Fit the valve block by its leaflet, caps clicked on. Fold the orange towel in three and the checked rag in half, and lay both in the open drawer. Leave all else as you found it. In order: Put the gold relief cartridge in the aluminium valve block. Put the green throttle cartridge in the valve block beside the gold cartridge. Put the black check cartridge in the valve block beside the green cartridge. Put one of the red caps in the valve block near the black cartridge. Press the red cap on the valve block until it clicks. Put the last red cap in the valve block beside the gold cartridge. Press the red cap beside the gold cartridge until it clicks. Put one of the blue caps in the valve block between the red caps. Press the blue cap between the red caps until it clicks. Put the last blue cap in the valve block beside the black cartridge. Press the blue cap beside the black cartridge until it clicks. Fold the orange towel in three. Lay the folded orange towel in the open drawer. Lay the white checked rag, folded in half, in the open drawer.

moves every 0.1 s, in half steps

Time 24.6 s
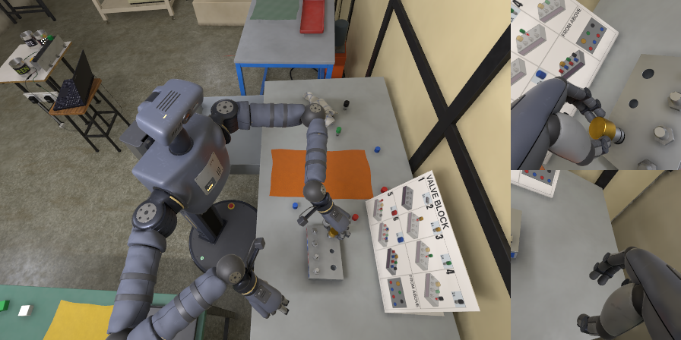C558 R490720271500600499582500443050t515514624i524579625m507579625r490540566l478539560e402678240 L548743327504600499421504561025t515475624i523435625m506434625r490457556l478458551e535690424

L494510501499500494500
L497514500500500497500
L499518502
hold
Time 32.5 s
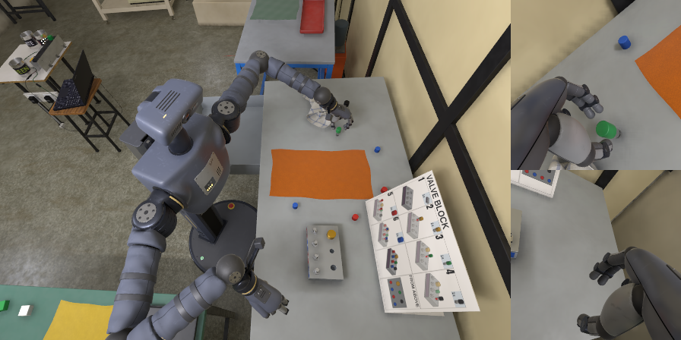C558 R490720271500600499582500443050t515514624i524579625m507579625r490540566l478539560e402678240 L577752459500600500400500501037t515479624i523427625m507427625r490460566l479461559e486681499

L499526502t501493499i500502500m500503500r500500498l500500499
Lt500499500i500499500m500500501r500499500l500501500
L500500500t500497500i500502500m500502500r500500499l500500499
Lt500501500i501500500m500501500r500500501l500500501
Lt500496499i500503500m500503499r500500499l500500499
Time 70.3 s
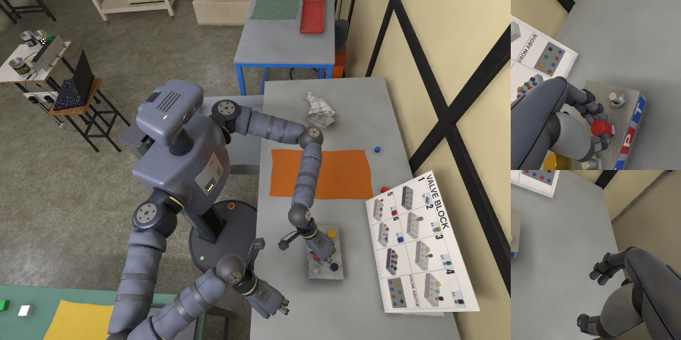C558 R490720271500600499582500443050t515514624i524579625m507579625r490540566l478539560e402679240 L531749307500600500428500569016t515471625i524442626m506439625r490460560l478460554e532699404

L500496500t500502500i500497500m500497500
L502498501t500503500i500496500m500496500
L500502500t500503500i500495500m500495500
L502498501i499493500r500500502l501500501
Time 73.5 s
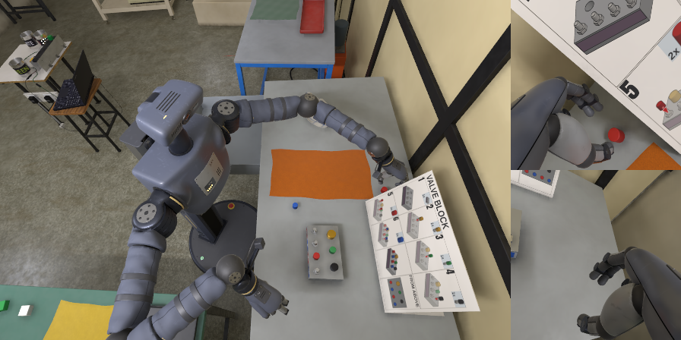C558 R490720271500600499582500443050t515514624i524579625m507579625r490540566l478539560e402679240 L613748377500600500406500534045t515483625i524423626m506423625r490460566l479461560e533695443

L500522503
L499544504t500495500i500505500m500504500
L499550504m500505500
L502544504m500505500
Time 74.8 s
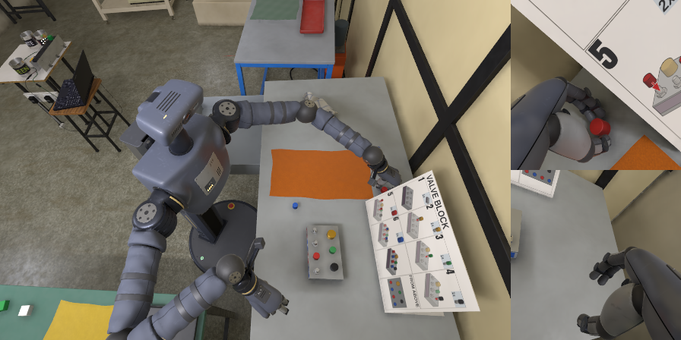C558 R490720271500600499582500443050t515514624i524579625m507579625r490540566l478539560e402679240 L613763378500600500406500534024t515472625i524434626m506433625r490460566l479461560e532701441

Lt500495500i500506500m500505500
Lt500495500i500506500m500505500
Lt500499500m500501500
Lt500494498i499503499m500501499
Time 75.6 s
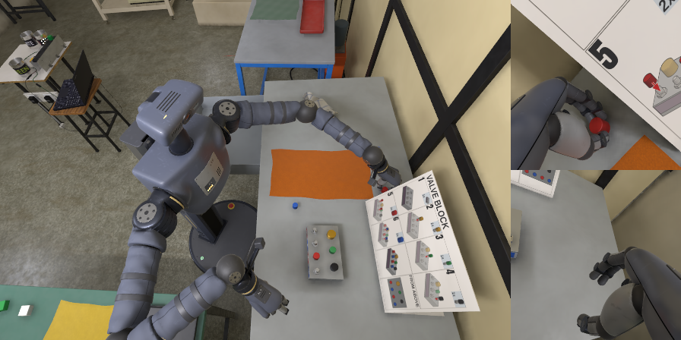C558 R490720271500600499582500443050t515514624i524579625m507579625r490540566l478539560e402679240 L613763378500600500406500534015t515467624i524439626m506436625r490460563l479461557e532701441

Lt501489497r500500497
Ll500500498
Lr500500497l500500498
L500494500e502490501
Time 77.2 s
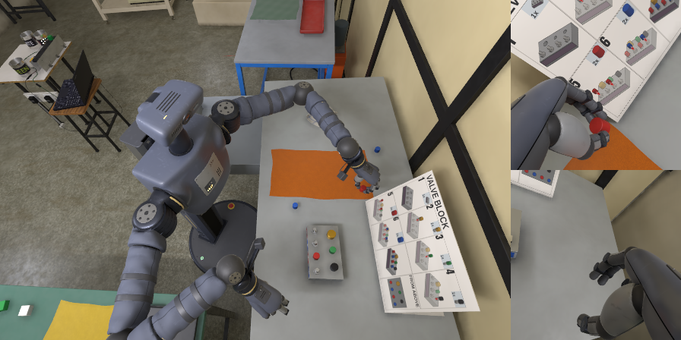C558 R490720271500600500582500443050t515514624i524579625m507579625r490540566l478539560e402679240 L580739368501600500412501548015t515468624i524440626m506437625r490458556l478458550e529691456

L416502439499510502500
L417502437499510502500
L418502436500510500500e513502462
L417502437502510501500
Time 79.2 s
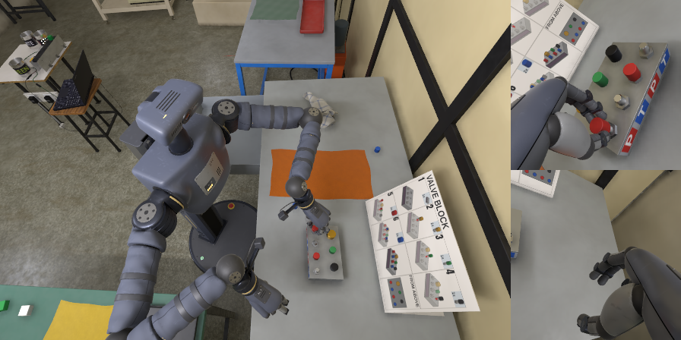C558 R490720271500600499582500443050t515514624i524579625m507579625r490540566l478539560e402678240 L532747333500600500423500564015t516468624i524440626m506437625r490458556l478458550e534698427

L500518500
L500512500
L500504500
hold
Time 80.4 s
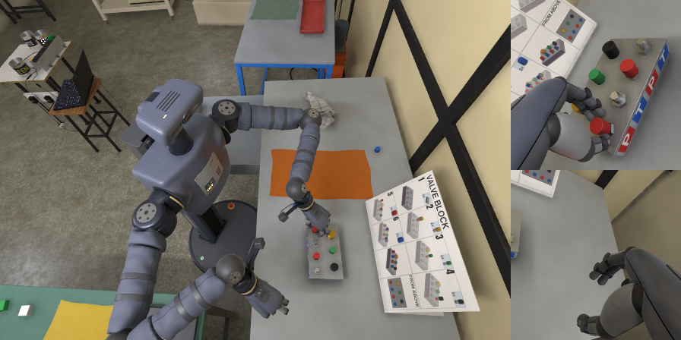C558 R490720271500600499582500443050t515514624i524579625m507579625r490540566l478539560e402678240 L532749333500600500423500564027t516474625i524432626m506431625r490458557l478459551e534700427

Lt499503500m500499500r500502506l500501504
Lm500501500r500501504l501502504
Lr500500503l500501504
L500490500t500498500i499503500m500502500r500499504l501501505
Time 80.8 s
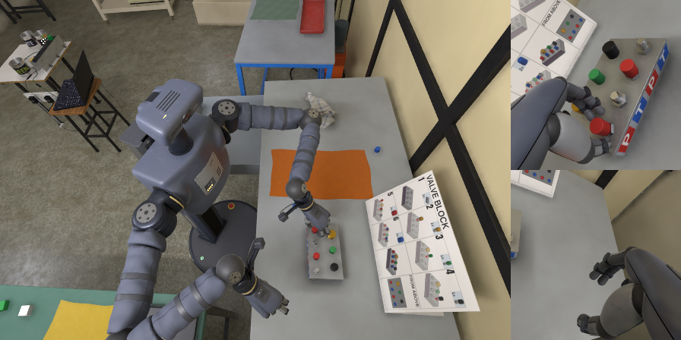C558 R490720271500600499582500443050t515514624i524579625m507579625r490540566l478539560e402678240 L532749333500600500423500564030t515475625i524431626m506431625r490460562l479461557e534700427

L500470500
L500466500t500493499i500507499m500505500r500500503
Li500507499m500505500
Lt500494500i500506500m500505500
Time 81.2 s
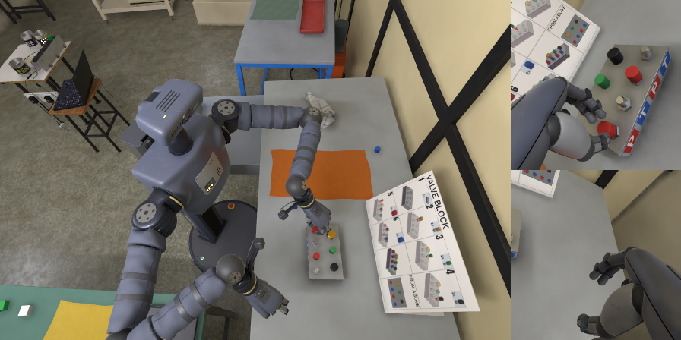C558 R489720271500600499582500443050t515514624i524579625m507579625r490540566l478539560e402678240 L532744333500600500423501564017t515469624i524438625m506436625r490460566l479461560e534698427

Li500504500m500505500
Lt500497500i500504500m500505500
Lt500495500i500504500m500505500
Lt500497499i500501499m500501499
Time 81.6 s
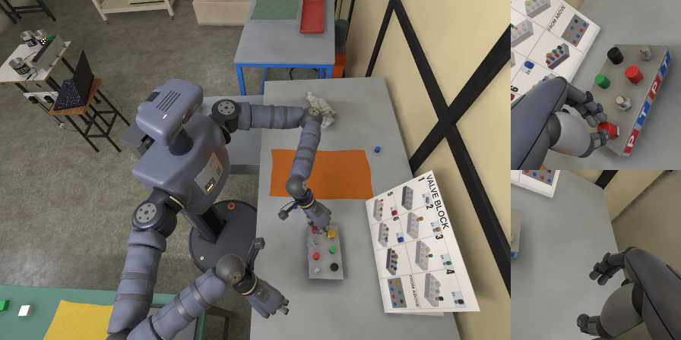C558 R490720271500600499582500443050t515514624i524579625m507579625r490540566l478539560e402678240 L532744333500600500423500564007t515465625i524443625m506442625r490460566l479461560e534698427

Lt500492498i499503499m500503499r500500499l500500499
Lt500498499i500501500m500501500r499500500
Lt500493498i499504499m500504499r500500499l500500498
Lt501489496i499506498m500506497r500500497l500500497
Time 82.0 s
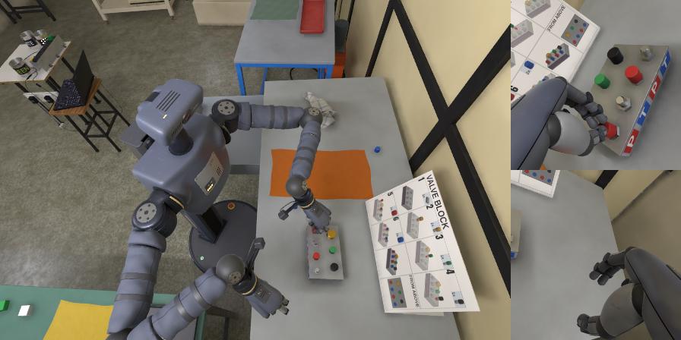C558 R490720271500600499582500443050t515514624i524579625m507579625r490540566l478539560e402678240 L532744333500600500423500564000t516459623i523446624m506445624r490460565l479461558e534698427

Lt501487495i499507498m500507497l501500497
Lt500504501i501498501m500498501r500500501l500500502
L500504500t500504502i500498501m500498502r500499501l500500501
L500512503t500506502m500497501r500500503l500500502
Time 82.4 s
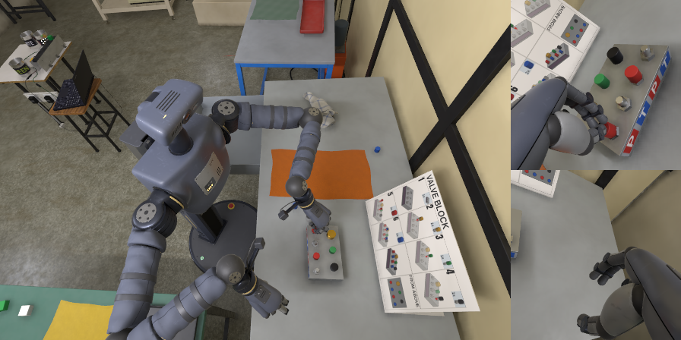C558 R490720271500600499582500443050t515514624i524579625m507579625r490540566l478539560e402678240 L532745333500600500423501564000t515459623i523445625m506445625r490460564l479461558e534698427

L500518503t500499500i500502500m500501500r500499500l501500500
L500524503t500503501i501499501m500499501r500500501l500500501
L501534506t499503501r500500501l500500501
L502542507i500498500e497512503
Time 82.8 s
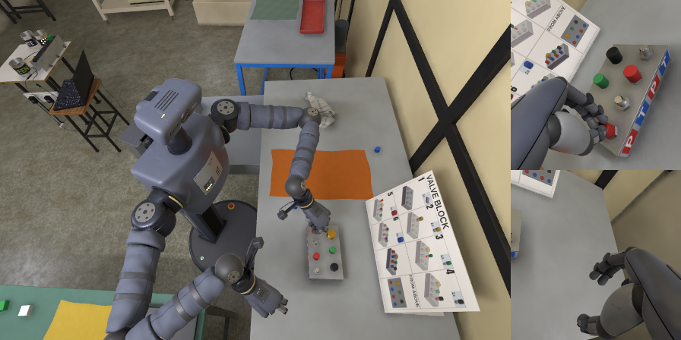C558 R489720271500600499582499443050t515514624i524579625m507579625r490540566l478539560e402678240 L532746333502600498423502564000t515460623i524445626m506445624r490460566l479461559e534699428

L504550508t500504502
L505556507m500498501
L505556507i500501500
Lt501499500i499503499m500502500r500500499l500500499
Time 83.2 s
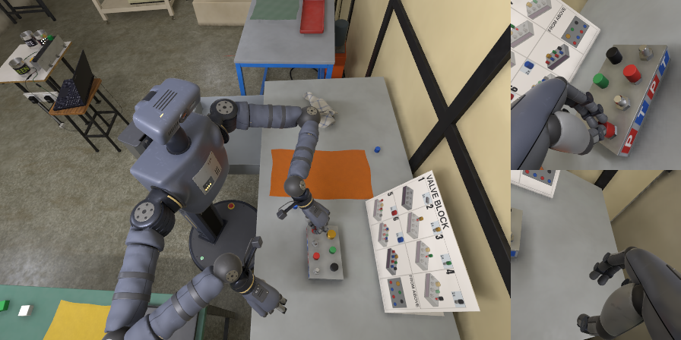C558 R488720272501600499582499443050t515514624i524579625m507579625r490540566l478539560e402679240 L531746333502600497423503564000t515459623i524444625m506444624r490460566l479461560e534698428

Lt501497499i499504499m500503499r500500497l501500497
Lt501498500
R516508518502498501500t500504500i500498500m500498500 L506536505t501500500i500501499m500499500
R529518560502492501500t501513499i499494500m499494499r500500498l501500498 L507498501t501510502i500493500m500490502r500500501l500500501
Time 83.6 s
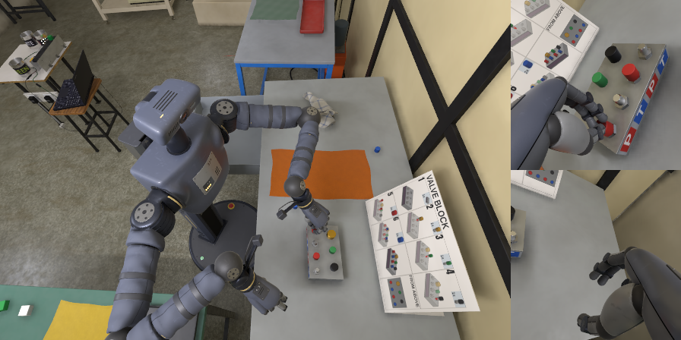C558 R489721275501600500583499444048t515516624i524578625m507578625r490540566l478539560e403679240 L531746333501600499423501564000t515457622i524442626m506446623r490460563l479461557e534699428

R537526590499486502500t500505500i500497500m500497500r499500500l501500500 L518470510503498503500t500513502r500500502
R536524602499486502500t500498500m500499500r500500501 L535452536500494500500t500521502i500484500m500482501l500500502
R525520606500486500500i500502500m500502500l500500501e601498518 L548460565500490500500t500518501i500484500m500484500r500500502l500500502e498470563
R523520604501486498500i500501500e602498527 L559480577500486500500i500488500e492480576
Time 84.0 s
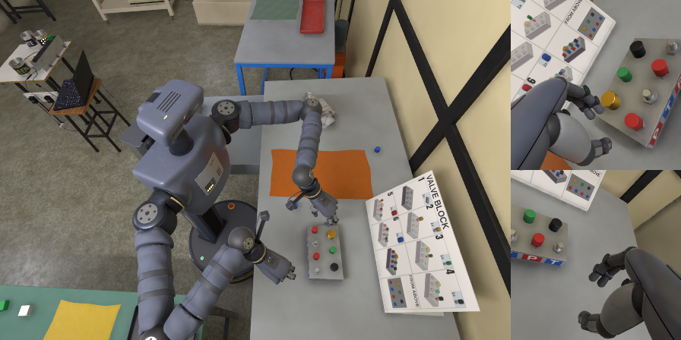C558 R497726296500600499588500453044t515517624i523576625m506576625r490540566l479539559e423679242 L540738342500600500420500559039t515479625i524426625m506426625r490460566l479461559e534694435

R527522602501486498500m500501500 L569496580500484500500m500495500e485490578
R531526601500486500500 L575504579500484500500e481492580
R531526601500486500500 L575504579500484500500e479492573
R528524601500488500500 L570502581500486500500e477492566
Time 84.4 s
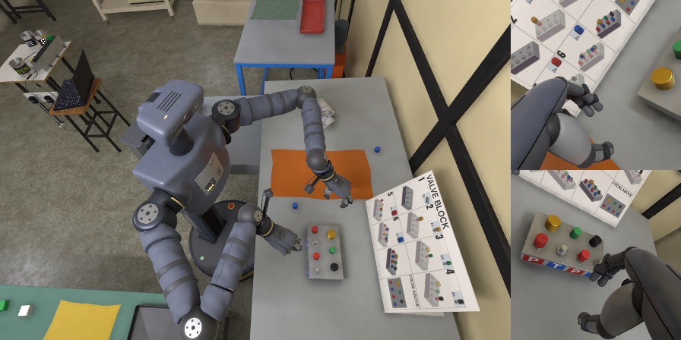C558 R503731318500600499593500462045t515517624i523577625m506577625r490540566l479539560e446681251 L555739359500600500413500549045t515483625i524423626m506423625r490460566l479461560e530692451

R526522601500488500500 L569500580500486500500e475496562
R528522601501486498500 L569502580500484500500e474494557
R528524601501486498500 L572504580500484500500e476492548
R528524601500486500500 L572504580501484498500e477490543
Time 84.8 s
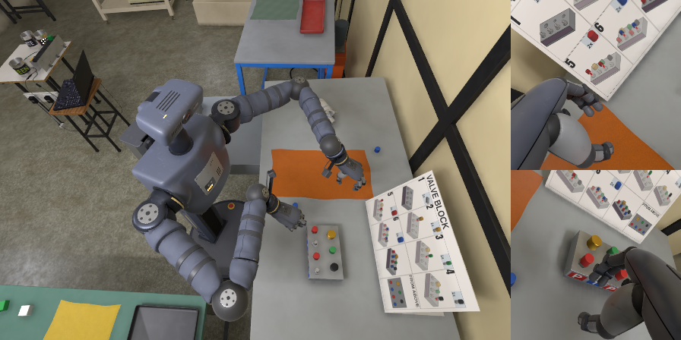C558 R509736340500600499596500471045t515517624i523577625m506577625r490540566l479539560e464684266 L571739377500600500408500539045t515483625i524423626m506423625r490460566l479461560e525690463

R528524601502486501500 L572502580501484498500
R527526600503486500500 L569502580500484500500
R524538587501488498500 L569502580500484500500
R520554571 L572502580501484498500
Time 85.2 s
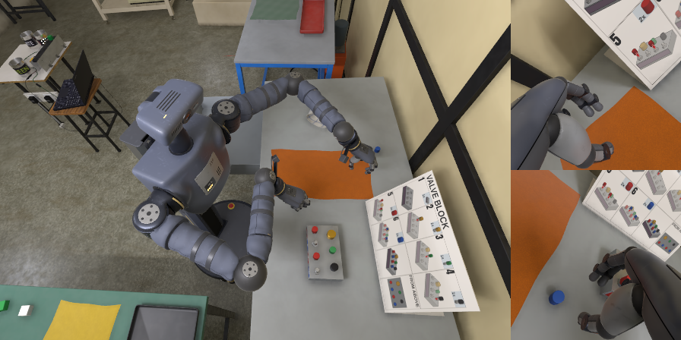C558 R515743361500600500598500480045t515517624i523577625m506577625r490540566l479539560e476689284 L586740394500600500404500528045t515483625i524423626m506423625r490460566l479461560e521689470

R513548544e518526544 L570502578500486500500
R505524519e508510519 L570502578500486500500
R500504503e502498504 L570500578500484497500
L570500578500484497500
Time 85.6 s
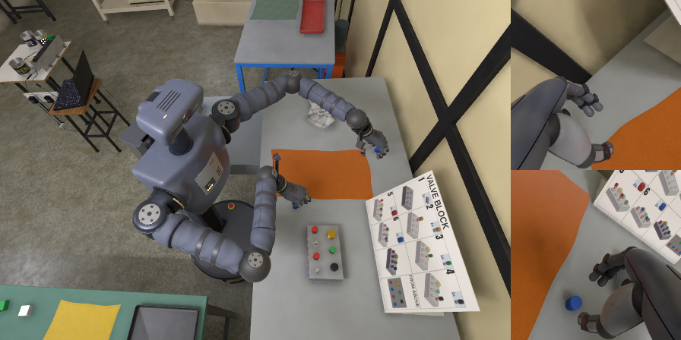C558 R516748365500600500598500480045t515517624i523577625m506577625r490540566l479539560e479692290 L602740412500600500401500517045t515483625i524423626m506423625r490460566l479461560e519689472

L569504580500484500500
L570506578500484500500
L564520570501488498500
L551542555501494498500e515510479
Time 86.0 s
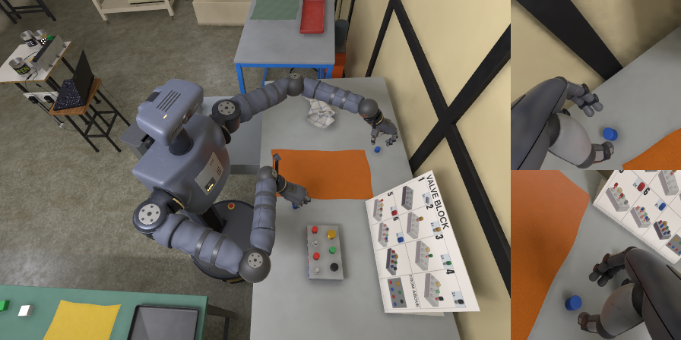C558 R516748365500600500598500480045t515517624i523577625m506577625r490540566l479539560e479692289 L615742426500600499400500508045t515483625i524423626m506423625r490460566l479461560e521690470

L532544537
L513522516501498498500
L503504503
hold
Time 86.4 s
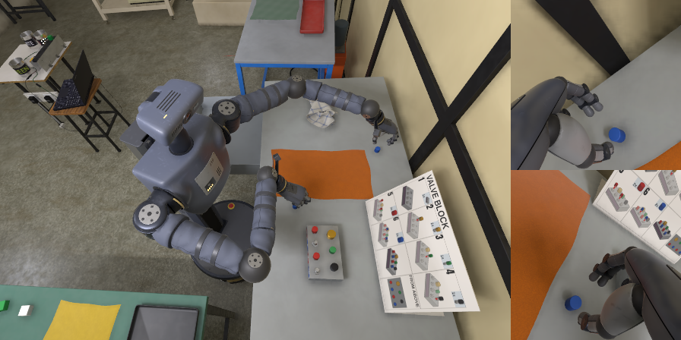C558 R516748365500600500598500480045t515517624i523577625m506577625r490540566l479539560e479692289 L619748431500600500400500506045t515483625i524423626m506423625r490460566l479461560e522692468

L498500499
hold
hold
R501502498
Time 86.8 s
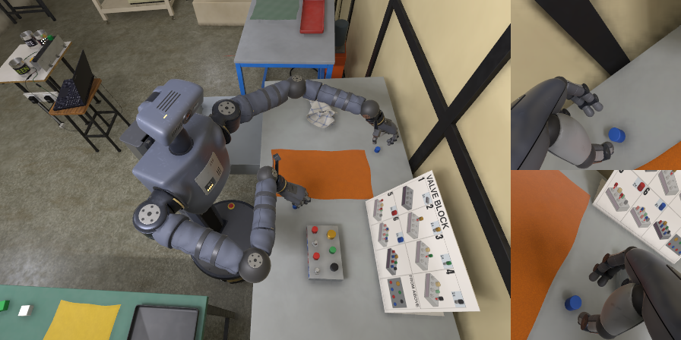C558 R516748365500600500598500480045t515517624i523577625m506577625r490540566l479539560e479692289 L619748431500600500400500506045t515483625i524423626m506423625r490460566l479461560e522692468

L498500499
hold
hold
hold
R496522499
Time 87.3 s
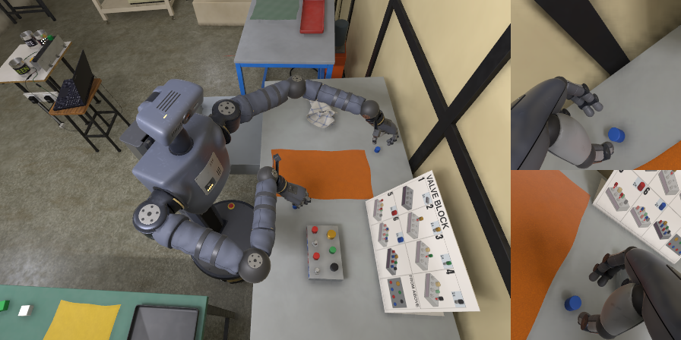C558 R516749365500600500598500480045t515517624i523577625m506577625r490540566l479539560e479692289 L619748431500600500400500506045t515483625i524423626m506423625r490460566l479461560e522692468

R493542496t500505500i500496500m500496500
R494548495i500495500m500495500
R497544497t500505500m500495500
R500540500t500504500m500499500r500500499
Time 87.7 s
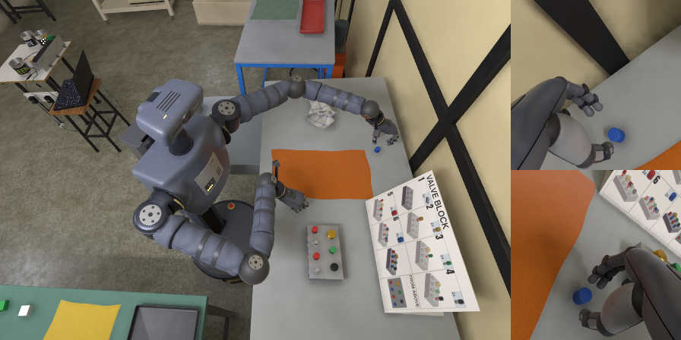C558 R515759364500600500598500481036t515522624i523572625m506572625r490540566l479539560e478698289 L619748431500600500400500506045t515483625i524423626m506423625r490460566l479461560e522692468

R500534500t500501500m500499500r499500500
R500522500t500503500i500498500m500498500r500500499
Rt500499500i500499500m500499500r500500501
hold
Rt500504500i500496500m500496500
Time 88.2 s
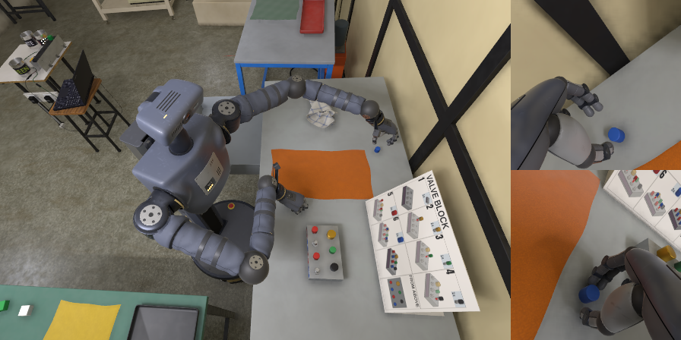C558 R515763364500600500598500480033t515523624i523571625m506571625r490540566l479539560e477701290 L619748431500600500400500506045t515483625i524423626m506423625r490460566l479461560e522692468

Ri500495500m500495500
Ri500495500m500495500
Rt499505500i500495500m500495500r500500499
Ri500495500m500495500
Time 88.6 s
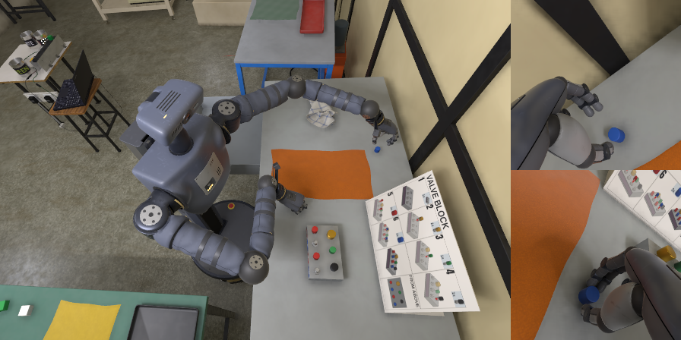C558 R515763364500600500598500480022t515528624i523565625m506565625r490540567l479539560e477701290 L619748431500600500400500506045t515483625i524423626m506423625r490460566l479461560e522692468

Rt500504500i500495500m500495500
Rt500502500m500495500
Rt501500500i500500499m500495500
Rm500495500
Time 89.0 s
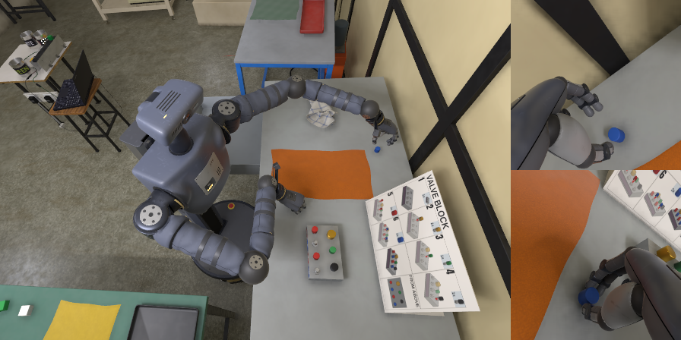C558 R515763364500600500598500480017t515529625i524562626m506559625r490540566l479539560e477701290 L619748431500600500400500506045t515483625i524423626m506423625r490460566l479461560e522692468

Rm500495500
Rt500506499i500497500m500499499
Rt500510498i500496500m500499499r500500498l500500498
Rr500500497l501500497
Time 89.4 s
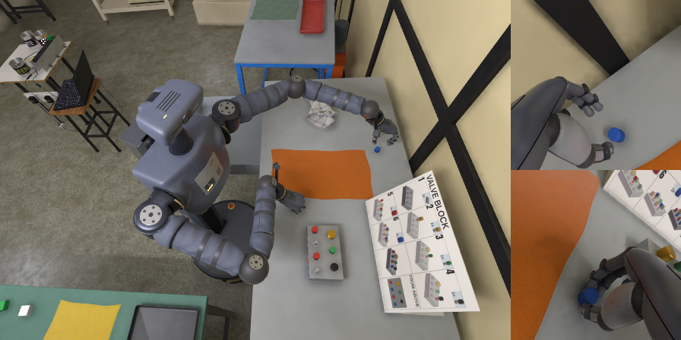C558 R515763364500600500598500480015t515530625i524562625m506558626r490540565l479539559e477701290 L619748431500600500400500506045t515483625i524423626m506423625r490460566l479461560e522692468

Ri499496499m500497498r500500497
Rt500509498r500500497l501501497
Rr500500497
Rr500500497l500500498
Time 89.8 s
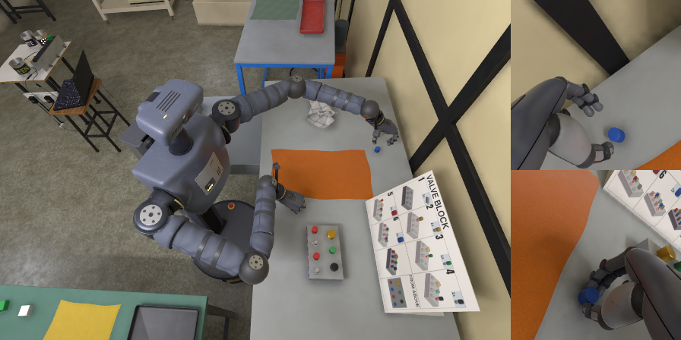C558 R515763364500600500598500480014t514531625i524562626m507558625r490540561l479540555e477701290 L619748431500600500400500506045t515483625i524423626m506423625r490460566l479461560e522692468

R498492499t501508498r500500497l500500498
R498454499e505470497
R501412498e508446494
R505396488i499495499r500501498l500501498e503440484
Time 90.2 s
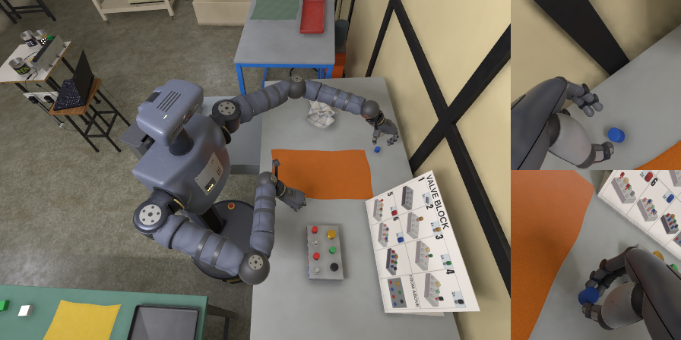C558 R515753364500600500598500480014t514531625i524562626m507558625r490540559l479540553e478695289 L619748431500600500400500506045t515483625i524423626m506423625r490460566l479461560e522692468

R510404469e493444474
R522440438499504502500e478462448
R534476409500506500500i499495498r499501499l500501499e462482433
R539496395500506500500e453494425
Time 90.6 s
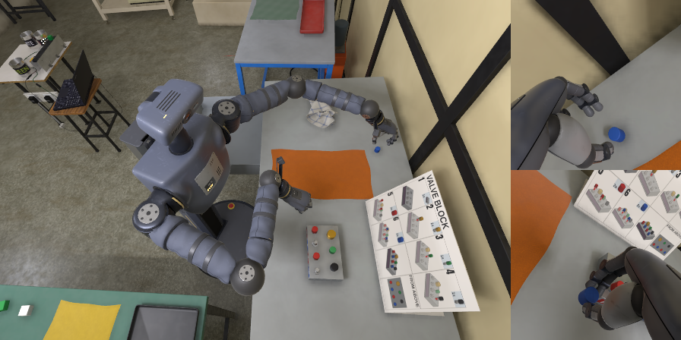C558 R520739352500600500598500478014t514531625i524562626m507558625r490541557l478541551e474687278 L619748431500600500400500506045t515483625i524423626m506423625r490460566l479461560e522692468

R538502394500506500500r500502499e452492432
R538504397500506500500t502509497m499496498
R538504400500506500500t502508498m499496499
R531516414500506500500
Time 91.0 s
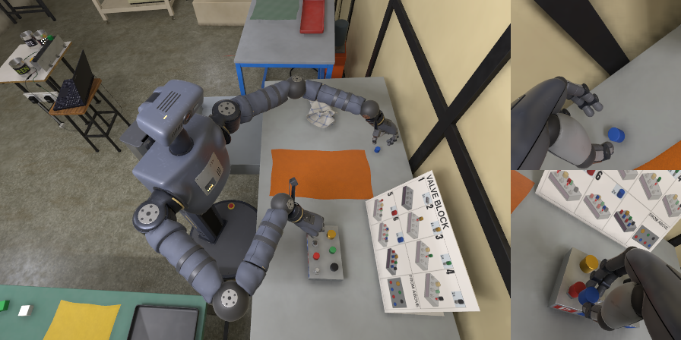C558 R528740329500600500597500474014t515531624i523562625m506558625r490543556l478542551e463686265 L619748431500600500400500506045t515483625i524423626m506423625r490460566l479461560e522692468

R523526434t501509498
R512520463498502499500
R505506488t501508498m500497499
hold
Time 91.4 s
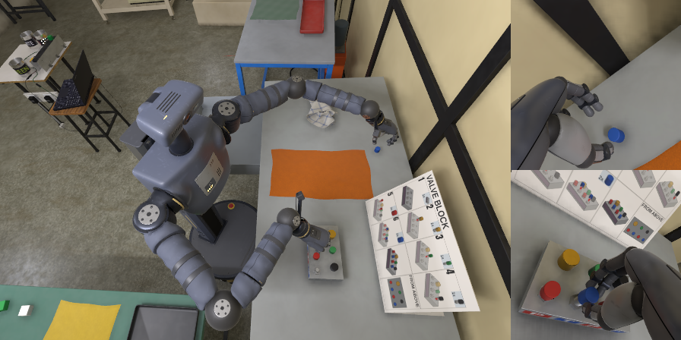C558 R532744320500600500596500472014t515531625i523562625m506558625r490543556l478542551e459688262 L619748431500600500400500506045t515483625i524423626m506423625r490460566l479461560e522692468

Rr499500500
hold
hold
R498504499
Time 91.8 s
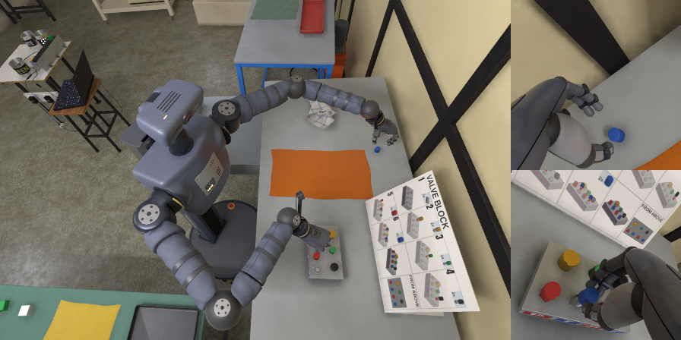C558 R532744320500600500596500472014t515531625i523562625m506558626r490543556l478542551e459688262 L619748431500600500400500506045t515483625i524423626m506423625r490460566l479461560e522692468

R497510497
R497516497
R498518499
R500520500
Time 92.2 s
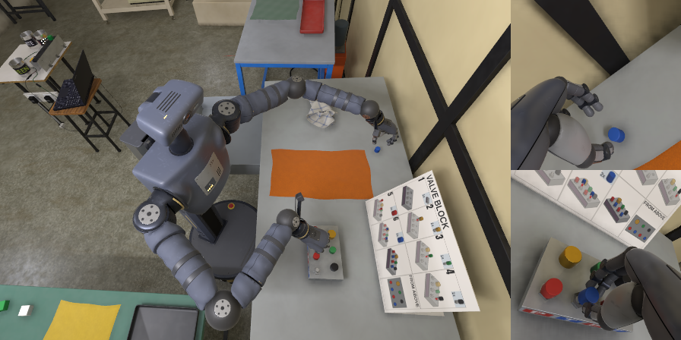C558 R531747320500600500596500472014t515531625i523562625m506558626r490543556l478542551e459690261 L619748431500600500400500506045t515483625i524423626m506423625r490460566l479461560e522692468

R499518502
R500512500t500508498
hold
R498500499
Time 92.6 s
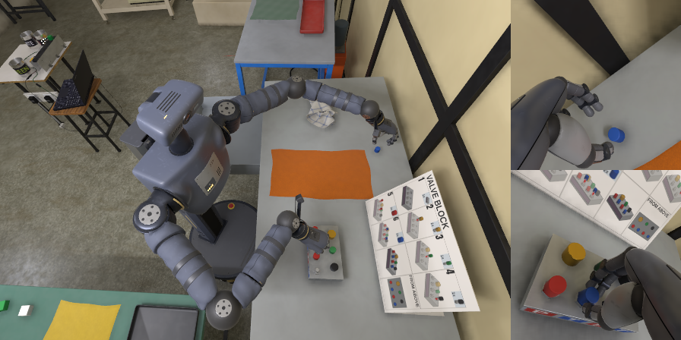C558 R531749320500600500596500472014t515531625i523562625m506558626r490543556l478542551e459691262 L619748431500600500400500506045t515483625i524423626m506423625r490460566l479461560e522692468

hold
Rt500506499i500496499m500498499
Rt500502500i500499500m500499500
Rt500499500i500501500m500501500
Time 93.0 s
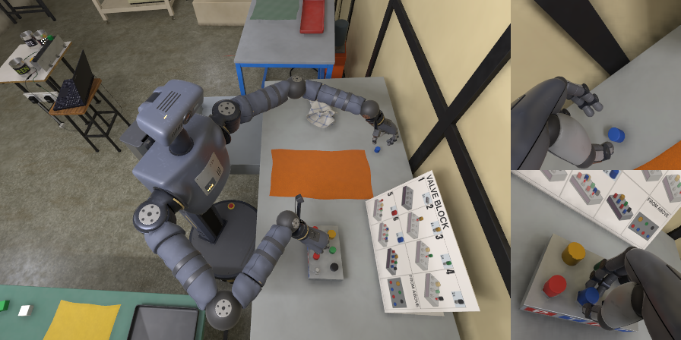C558 R531749320500600500596500472015t514530625i524562625m506558626r490543556l478542551e459691262 L619748431500600500400500506045t515483625i524423626m506423625r490460566l479461560e522692468

Rt500498500i500502500m500502500
Rt500497500i500504500m500504500
Rt500496500i500505500m500505500
Rt501495500i500505500m500509500r500499502l500499504
Rr500498506l500499503
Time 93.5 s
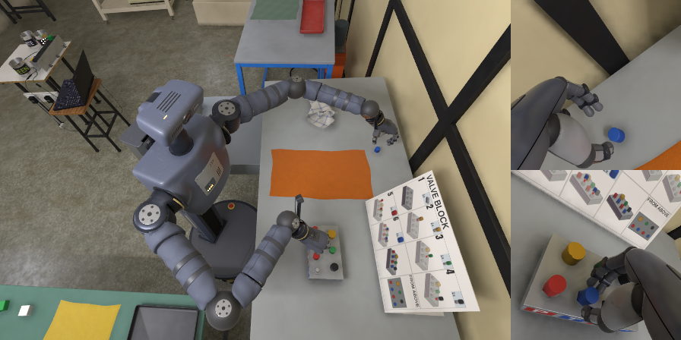C558 R531749320500600500596500472026t514525625i524568625m506564626r490542557l478541552e459691261 L619748431500600500400500506045t515483625i524423626m506423625r490460566l479461560e522692468

Rt501499500r500500505l501498506
Rr500499503l501499503
Rr500500502l500500503
Rr500500502l500500502
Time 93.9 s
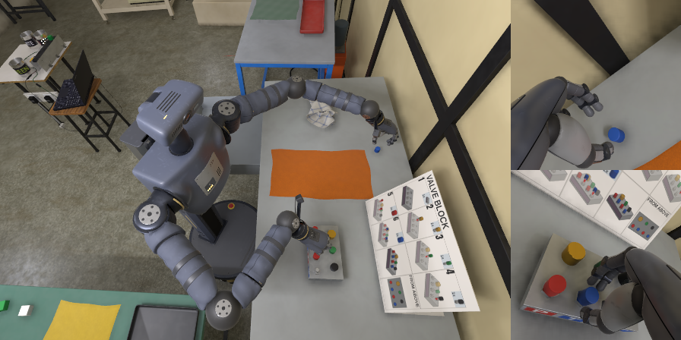C558 R531749320500600500596500472030t515524625i524569625m506569626r490541563l478540557e459691261 L619748431500600500400500506045t515483625i524423626m506423625r490460566l479461560e522692468

R500496500t500503499m500499499r500499504l501499503
R500480500i500498500m500498500r500500502l501500501e500482497
R500466500r500500502l501500501
R500474500r500500501
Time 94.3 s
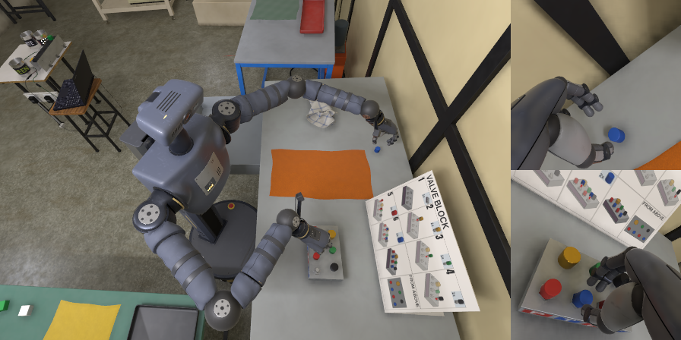C558 R531745320500600500596500472025t515527624i524567625m506567626r490541565l479539559e459688261 L619748431500600500400500506045t515483625i524423626m506423625r490460566l479461560e522692468

R499490502
hold
Rt500502501i500496500m500495500
Rt500503501i500495500m500494500
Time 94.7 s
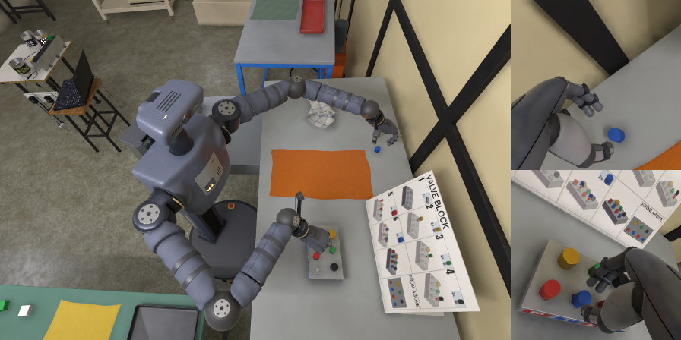C558 R531744320500600500596500472022t515528624i524565625m506565626r490540566l479539560e459688261 L619748431500600500400500506045t515483625i524423626m506423625r490460566l479461560e522692468

Rt500504500i500495500m500494499
Rt500506500i500495500m500494500
Rt500506500i500495500m500495500
Ri500495500m500496500
